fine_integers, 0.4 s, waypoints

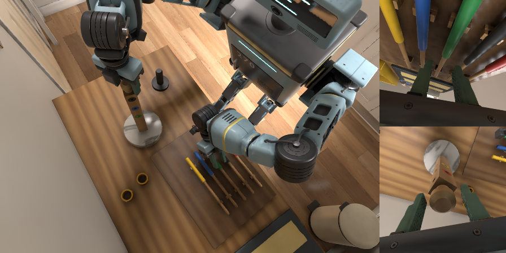R 564 -162 354, -1 1 -100, -37 93 2, 55. L 440 157 65, 14 64 -75, -99 9 -11, 32. Base. Camera 692 192 925, -29 -24 -93, -73 68 5
56386,-16228,35355,5890,-30769,-232,5492,43993,15738,6539,-17235,18086,5203,3156,0,0,0

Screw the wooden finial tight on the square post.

56378,-16195,35173,6868,-30552,-182,5492,43968,15732,6548,-17251,18096,5179,3156,1,-5,-1
